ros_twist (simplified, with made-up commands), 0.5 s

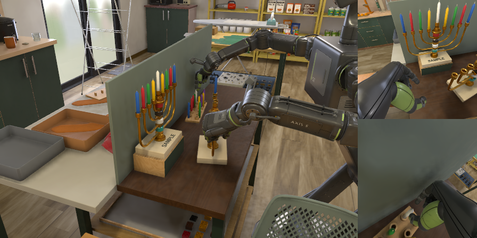R 571 -453 930, 19 5 -98, 26 -97 0, 13, tips 15 27 124, 15 67 125, 7 44 74, -10 40 66, -21 39 60. L 504 327 1071, -9 -50 -86, -99 17 0, 20, tips 15 -23 124, 15 -71 126, 7 -43 74, -10 -40 66, -22 -39 60. Base. Camera 570 1166 1542, 6 -89 -45, -100 -6 0

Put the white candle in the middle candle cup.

right_twist: {linear: {x: 0.007, y: 0.007, z: -0.041}, angular: {x: 0.00, y: 0.00, z: 0.00}}
right_gripper: {position: 0.003}
right_thumb: {thumb_x: 0.000, thumb_y: 0.014, thumb_z: 0.000}
right_index: {index_x: 0.002, index_y: -0.018, index_z: 0.001}
right_middle: {middle_x: 0.000, middle_y: 0.000, middle_z: 0.000}
right_ring: {ring_x: 0.000, ring_y: 0.000, ring_z: 0.000}
right_little: {little_x: 0.000, little_y: 0.000, little_z: 0.000}
left_twist: {linear: {x: 0.000, y: 0.000, z: 0.000}, angular: {x: 0.00, y: 0.00, z: 0.00}}
left_gripper: {position: 0.019}
left_thumb: {thumb_x: 0.000, thumb_y: 0.000, thumb_z: 0.000}
left_index: {index_x: 0.000, index_y: 0.000, index_z: 0.000}
left_middle: {middle_x: 0.000, middle_y: 0.000, middle_z: 0.000}
left_ring: {ring_x: 0.000, ring_y: 0.000, ring_z: 0.000}
left_little: {little_x: 0.000, little_y: 0.000, little_z: 0.000}
cmd_vel: {linear: {x: 0.000, y: 0.000}, angular: {z: 0.000}}
